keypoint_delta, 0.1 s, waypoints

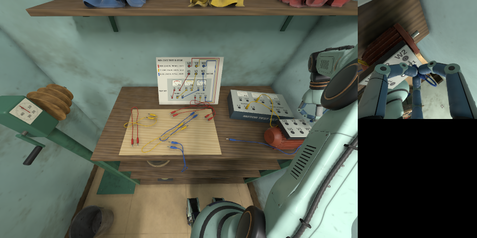R 609 430 320, 28 83 -47, 40 -55 -74, 7, tips 0 -9 129, 11 5 133, -12 5 133. Base. Camera 1521, 0 80 60, 100 0 0

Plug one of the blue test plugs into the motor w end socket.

R500499499501497497496505507t500500500i491497494m509497494 B500500500
